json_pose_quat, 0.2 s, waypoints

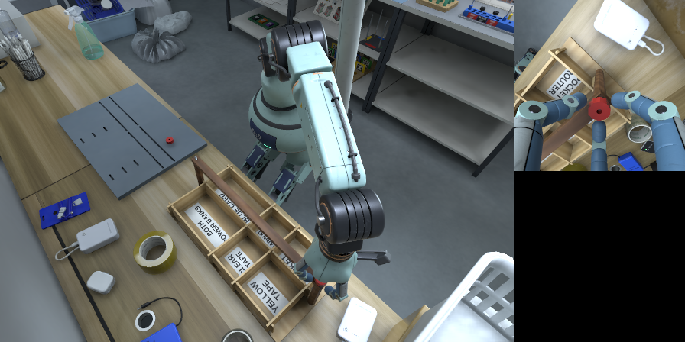R 353 536 173, 0 0 -100, 96 26 0, 34, tips 0 -25 147, 22 12 146, -22 12 146. Base. Camera 604 620 810, -41 -47 -78, -75 66 0
{"arm": {"position": [0.353, 0.536, 0.173], "rotation": [0.001, -0.607, -0.795, -0.001], "gripper": 0.034, "thumb": [0.000, -0.025, 0.147], "index": [0.022, 0.012, 0.146], "middle": [-0.022, 0.012, 0.146]}, "base": [0.000, 0.000, 0.000]}

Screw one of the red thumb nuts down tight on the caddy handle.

{"arm": {"rotation": [0.001, -0.413, -0.911, 0.000], "thumb": [0.000, -0.025, 0.146], "index": [0.021, 0.012, 0.146]}}
